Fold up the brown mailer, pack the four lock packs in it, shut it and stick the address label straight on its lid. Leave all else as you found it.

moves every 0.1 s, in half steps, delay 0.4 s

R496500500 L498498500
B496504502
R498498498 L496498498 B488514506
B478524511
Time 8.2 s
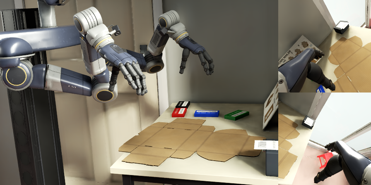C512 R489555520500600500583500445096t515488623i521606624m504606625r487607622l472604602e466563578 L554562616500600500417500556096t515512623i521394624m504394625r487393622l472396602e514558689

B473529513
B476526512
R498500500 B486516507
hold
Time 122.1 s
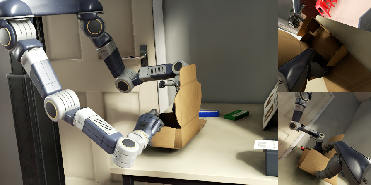C512 R507601556535553577524415547077t517501624i523593625m507592625r490540566l479539559e433571549 L542617615528596499546488588000t518456623i522439628m502448624r490459564l478461559e483578681

Rt495499500
hold
R498500502492502498500t494499499 L498514504
R500500506486504501500 L498516504
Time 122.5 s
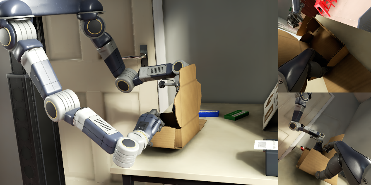C512 R507601556535553577524415547077t517500624i523591625m507592625r490540566l478539560e433571549 L542617615528596500546487588000t518456623i522439628m502448624r490460564l478461559e483578680

R503500512480504505500 L498518504
R505498516474500509500t493498500 L498522504
R507498518469498514500 L498524504
R509500520467500514500t493498500 L498526504
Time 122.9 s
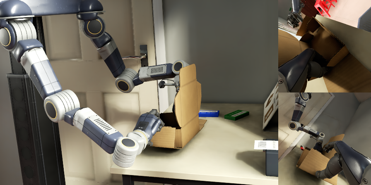C512 R507601556536554576525416548075t517502624i523591625m507592625r490540566l478539560e432572550 L542617615528596500546487588000t518456623i522439628m502448624r490460564l478461559e483578680

R509500520465500514500
R509500520465500514500t493496499 Li500499500
R509500522465500514500t492495499
R509502522465498514500 Li500498500
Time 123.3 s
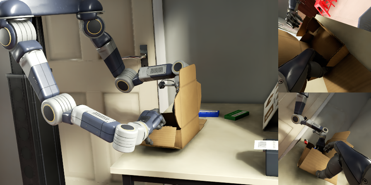C512 R508602559531569565532428561073t516503624i523591625m507592625r490540566l478539560e429575554 L542617614528596500546487588000t518457623i522439628m502448623r490459563l478461559e483578680

R509504520467498512500
R509504518469498512500t493495499
R507504514473498511500
R505504510476498509500t493494498
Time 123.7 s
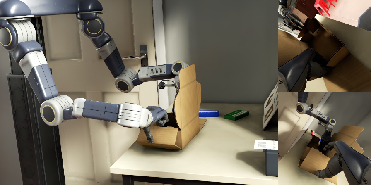C512 R510603562522586545540450577073t516504625i523591625m507592625r490540566l478539560e427577557 L542617614528596500546486588000t519457623i522440628m503449623r490459563l478461559e483578680

R502504506484498505500t493493498
Rt493492498
Rt493492499
Rt493492499
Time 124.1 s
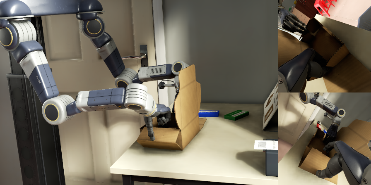C512 R511604565512596525544473585072t515504625i523591625m507592625r490540566l478539560e429576557 L542617614528596500546486588000t519457623i522441628m503449623r490459563l478461559e483578680

hold
hold
R500500504494496500500
R500500508490496503500
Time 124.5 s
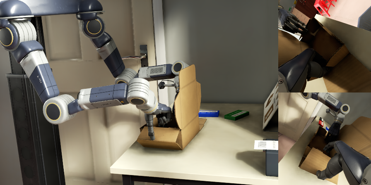C512 R511605565509598519545479587073t515503624i523591625m507592625r490540566l478539560e430576558 L542617614528596500546486588000t519457623i522441628m503449623r490459563l478461559e483578680

R503500512484496505500
R505504514478496507500t494493499
R505506512474496509500
R503508510471496512500
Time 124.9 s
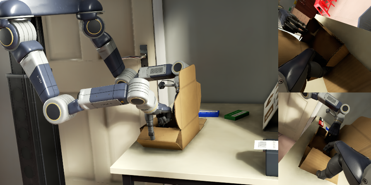C512 R512605566508598518545480587073t515503624i523591625m507592625r490540566l478539560e430576558 L542617614528596500546486588000t519457623i522441628m503449623r490459563l478461559e483578680

R502510508469496514500
R500512506469498514500
R498512504469498514500
R498512502469496514500
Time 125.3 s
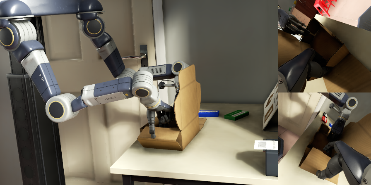C512 R512605567502600505546494589072t515504624i523591625m507592625r490540566l478539560e432575558 L542617614529596500546486588000t519457623i522441628m503449622r490459563l478461559e483578680

R498512502471496514500t494486498
R498512502473496513500
R498512502475496513500t494483499
R496510500477496511500
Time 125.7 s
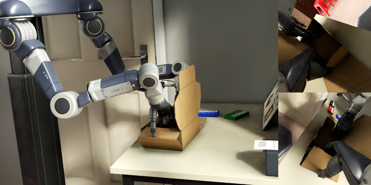C512 R512607568491598484545518587068t515509624i523591625m507592625r490540566l478539560e436573559 L542617614529596500546486588000t519457623i522441628m503449622r490459563l478461559e483578680

R494512496481498511500
Rt493484499
Rr501500503
R492514496489500513500t493484498r501501504
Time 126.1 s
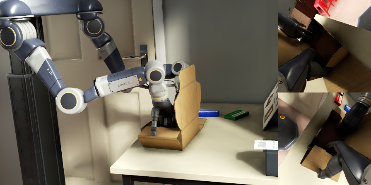C512 R513608568484593467542537583068t516509623i523591625m507592625r490540564l478539560e440570559 L542617614529596500546486588000t519457623i522441628m503449622r490459563l478461559e483578680

Rt494484498
R492512494483500515500
R492512494477500517500r500501505
R492512492475502519500t494486498
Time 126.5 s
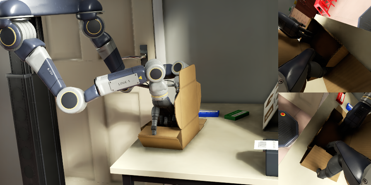C512 R513608568485592464542539582068t517509623i523591625m507592625r490540563l478539560e440570560 L542617614528596500546486588000t519457623i522441628m503449622r490459563l478461559e483578680

R490516491473504523500t494485498 Li500501500
R487518489471504526500t494484498r500501507
R485520487469506528500t493483498r500502509
R485520485468508532500t493483498
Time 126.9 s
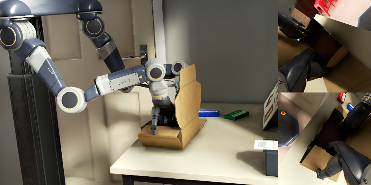C512 R513608568485591462541541582068t518508622i523591625m507592625r490540563l478539560e440570560 L542617614528596500546486588000t519457623i522441628m503449622r490459563l478461559e483578680

R485522485468508534500r500502510
R485520483471508529500 Li500501500
R483524481r500502510
Ri500496501
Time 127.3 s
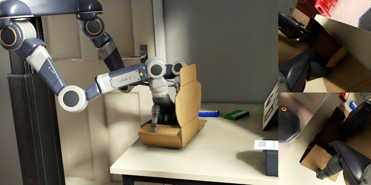C512 R514607568486588455540546579068t520508622i523592625m507592625r490540561l478539560e441569560 L542618615528596499546487588000t518457623i522441628m503449623r490460566l478461560e483578680

Ri500495501r500502511
R483524481475510529500
R483526481472510531500i499494501r500502511
R481530477468510534500i499493501r500502512
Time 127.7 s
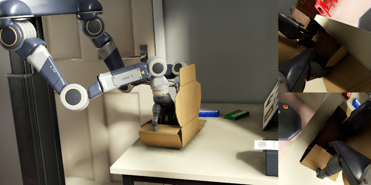C512 R514606568485586451538551577069t520510622i524595625m507592625r490540562l478539560e443568561 L542618615527596499546488588000t518457623i522441628m502449623r490460566l478461560e483578680

R479534475464510534500
R479536473462512536500i499492501r500503513
R481532473460512538500i499489501r500503514
R485524481464508534500i500497500r500503511
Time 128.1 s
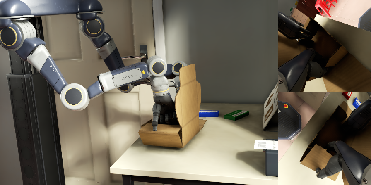C512 R514606568485585450538552577068t520510622i524595625m507592625r490540562l478539560e443568561 L542618615527596499546488588000t518457623i522441628m502449623r490460566l478461560e483578680

R479532479464510536500i500503500 L502518506500498502500
R481528475462512536500
R487518475t489481497i500503500r500503515
R504504496500500500500r500503517 L504504498500500500500
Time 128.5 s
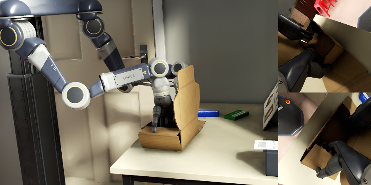C512 R513607566482580443536559572064t520511623i523587626m507592625r490539565l478539560e444567561 L541618614528596500546486588001t517461624i522441628m503449623r490458566l478461560e483578680

Rt489484498r499504520
R506504496489504515500t486487499r499505513 L504504498t502480492
Rt487488500r500501499 Lt500483493
Rt485488499r500500501
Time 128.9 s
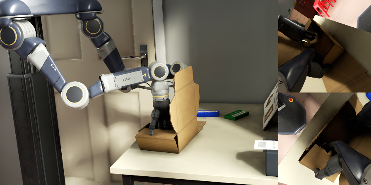C512 R511610566482579442535560572070t524506622i523591626m507592625r491538559l478539560e444567561 L540618614529596501547485587001t516461624i522442628m502447624r489456566l478461560e483578680

Rt486488499r500499500 Lt500482493
Rr500499500
Rt485489499r499499500
R492510494493504510500t484489499r499498500
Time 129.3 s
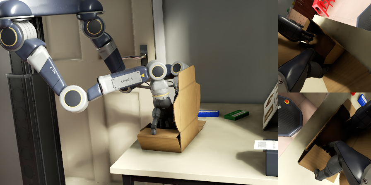C512 R514609566486583446536555575073t523504621i523591626m507592625r491542571l479539560e441569560 L541618613530595500548485586000t518460624i522442628m502448623r490458567l478461560e483578680

R494502498505512512500t483489499 L502510504
R496494500519518513500t483490499r500498502 L502516504
R498492504522512507500t484492499r500498501 L500520504
R500494508520504497500t487492498r500498500 L500522504
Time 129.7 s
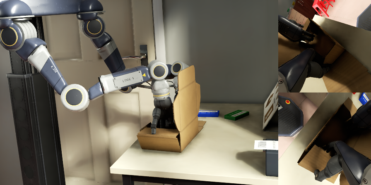C512 R514609566484582446536556574074t523503621i523591626m507592625r490542567l479539560e442568561 L541618613530596500548485587000t517460624i522442628m502448623r490458567l478461560e483578680

R503496514516498493500r500499498 L502526504
R505496516510496493500r500500498 L502528506
R505502518500496500500t490495499
R505508516490496505500t491497499 L502528506502498504500
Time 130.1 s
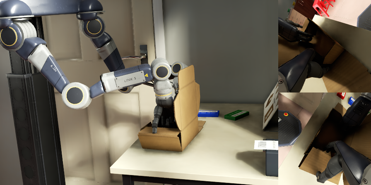C512 R514608567476589462542545579077t515500621i523591626m507592625r490540568l478539560e444567560 L541618613530595500548485587000t517460624i521444627m503448623r490459566l478461560e482578680

R503512512480494509500
R498514506473494513500t492498500
R496516500471494516500
R494516494471492516500t493497500
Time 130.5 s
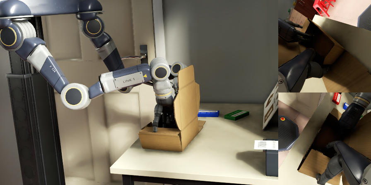C512 R515607570478592467544540581081t513495620i523591626m507592625r490540567l478539560e444567561 L541618613530595499548486587000t517460624i521444627m503449623r490459565l478461560e482578680

R491516490473494515500
R491516490473494515500t493494500
R487520487473496517500r501500502
R485522483473498519500t492494500r501500503
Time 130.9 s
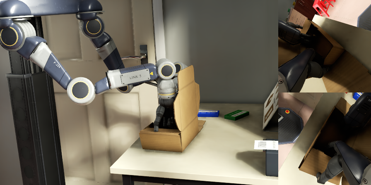C512 R515609570470581451539558572077t514499620i523591626m507592625r490540567l478539560e448563563 L541618613530595500548485587000t517460624i521445627m503449623r490459565l478461560e483578680

R485520483477502519500t492494499r501499506
R485518483
Rt492494500r500497508
Rr500497509
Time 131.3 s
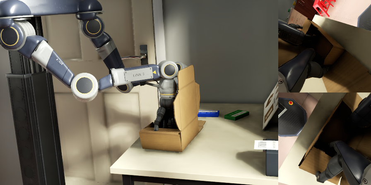C512 R515610569469573439533568565076t517500621i523591626m507592625r490541560l478539560e451561565 L541618613530595499548486587000t517460624i521444627m503449623r490459565l478461560e483578680

R485518483483508519500t492494500r500498510
R485520481479508521500t492494500r500498510
R483520479473508525500r500499511
R483522479469508528500t492494500r500499512
R481522475467510528500t492494500r500500514
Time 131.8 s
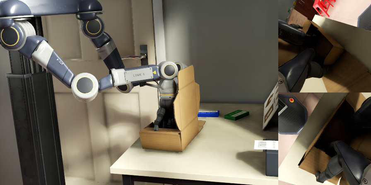C512 R515610569470572437532570564076t518500621i523591626m507592625r490540559l478539560e451561565 L541618613530595499548486587000t517460624i521444627m503449623r490459565l478461560e483578680

R485518477469510526500t493496500r500500513
R494508492475504519500t500504502i501501500r500502500
R492510494479502515500t502507502m499503500r500501496
R492512492483502513500t503508502i501502499m499505500r500500495
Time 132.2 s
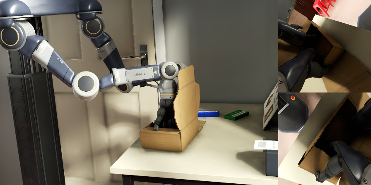C512 R514610568470568433529574561077t518499621i523591626m507592625r490540560l478539560e452560566 L541618613530595499548486587000t517460624i521444627m503449623r490458565l478461560e483578680

Rm500507500r500500498
Rt503504501m500508501r500500498
Rt502503501m500509501
Rt502503501m499510501
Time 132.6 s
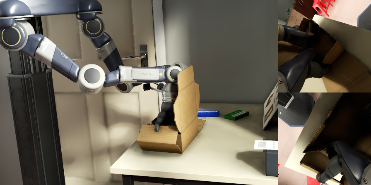C512 R513611565461553424523585548077t512497622i523591626m506587625r490540570l479539560e457555571 L541618613530595500548485587000t517460624i521445627m503449622r490458565l478461560e483578679

Rm499511500
Ri500500501m499512500
Rm499513500
R494510496498500504500
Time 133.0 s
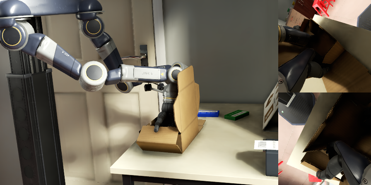C512 R513611565460549423521587545072t514502624i524592625m506587625r490540567l479539560e458553572 L541618613530595500548485587000t517460624i521445627m503449623r490458565l478461560e483578679

R498496504508502498500t501501500m500514499
R501480512522502491500m500514499
R505466516527502489500t501500500
R503460510529502486500m500498500
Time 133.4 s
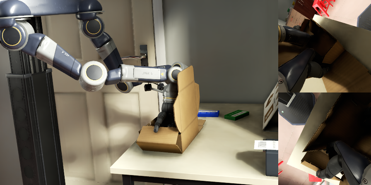C512 R512611564460549423521587545071t515503624i524592626m506588626r490540566l479539560e458553572 L541618613530595500548485587000t517460624i521445627m503449623r490458565l478461560e483578679

R502462504529502486500t500507500i500499500m500497500
R502464500529502486500t500512500i500495500m500492500r500500497l500500498 L502528506
R500466498529502486500t500519500i499491500m500490500l501500497
R498470496529502484500t499493500i500501500m500494500r500500501l501500500
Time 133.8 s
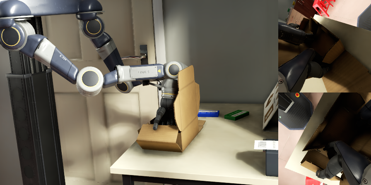C512 R513607567463562431526579556078t516504624i524592626m506602625r490540566l479539560e455557568 L541618613530595500548485587000t517460624i521445627m503449623r490459565l478461560e483578680

R498472494529500484500t499487500r500500502
R495474490529500486500l500500502
R493476488529502486500t500494499
R493478488529502486500t500499500
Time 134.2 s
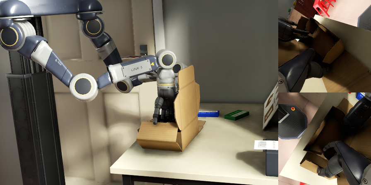C512 R513599567470580448535560572062t516514624i524588626m506594625r490540564l479539558e450561562 L541618613530596499547486587000t517460624i521445627m503449623r490459565l478461560e483578680

R493478490529502486500
R493480490527500487500
R498488494516500491500
hold
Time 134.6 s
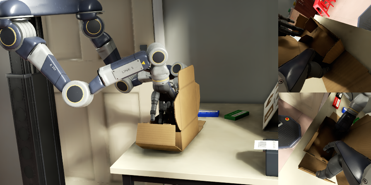C512 R512593566481593468541538583075t515501624i524592626m506592625r490540566l479539559e445565558 L541618613530596499547486587000t517460624i521445627m503449623r490459565l478461560e483578680

hold
hold
hold
hold
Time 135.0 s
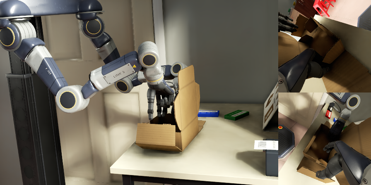C512 R511589565490598486544518588075t515502625i524592626m506592625r490540566l479539560e441568557 L541618613530596499547486587000t517460624i521445627m503449623r490459565l478461560e483578680

R502502502
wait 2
R502500502
hold
R504502502t500503500i500498500m500496500
R508508506490498501500t500511500i500490500m500488500
R513514511480496499500t500511500
R515516513476494499500t500511500i500490500m500488500
